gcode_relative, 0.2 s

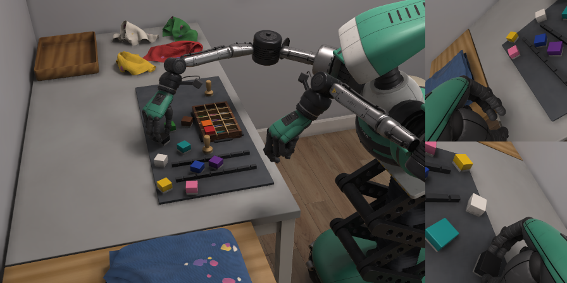R 734 -251 839, 2 1 -100, 75 66 2, 30, tips 15 23 125, 24 68 126, 6 68 126, -10 40 66, -21 39 60. L 464 94 942, -2 0 -100, -100 0 2, 15, tips 15 -32 125, 24 -62 126, 6 -62 125, -10 -40 66, -21 -39 59. Base. Camera 860 1093 1721, -17 -81 -56, -97 24 -4

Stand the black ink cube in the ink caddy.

T1 G91 G1 X0.0 Y0.0 Z0.0 A0.0 B0.0 C0.0 S14.6
T1 M100 (thumb) -0.1 -0.7 -0.8
T1 M100 (middle) 0.0 1.7 -0.8
T2 G91 G1 X0.0 Y0.0 Z0.0 A0.0 B0.0 C0.0 S15.5
